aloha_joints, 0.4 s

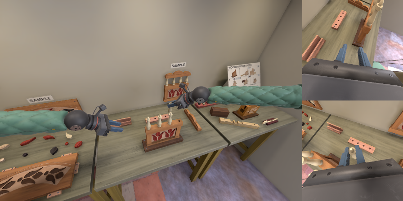R joints 101 68 -113 128 -111 29 20, 696 -210 238, 49 58 -65, 76 -65 0, 18. L joints 103 63 -121 137 -111 22 12, 572 110 210, 27 -73 -63, -94 -34 -1, 35. Torso joints 710. Camera 148 -12 685, 80 -10 -59, -13 -99 0
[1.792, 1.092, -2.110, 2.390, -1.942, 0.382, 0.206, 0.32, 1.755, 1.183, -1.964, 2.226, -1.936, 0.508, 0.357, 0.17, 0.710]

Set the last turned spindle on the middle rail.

[1.790, 1.090, -2.111, 2.387, -1.944, 0.381, 0.206, 0.32, 1.841, 1.323, -1.956, 2.364, -1.840, 0.596, 0.286, 0.00, 0.711]
